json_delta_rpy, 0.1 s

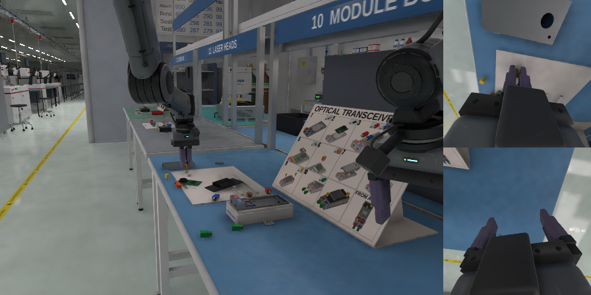R 258 -260 146, 26 -3 -97, 3 -100 4, 94. L 373 574 32, 0 0 -100, 95 -30 0, 10. Base. Camera -209 -427 341, 58 78 -21, 80 -60 0

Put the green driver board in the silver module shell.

{"left": {"position": {"x": -0.4, "y": -0.8, "z": -2.6}, "grip": 0.00}}
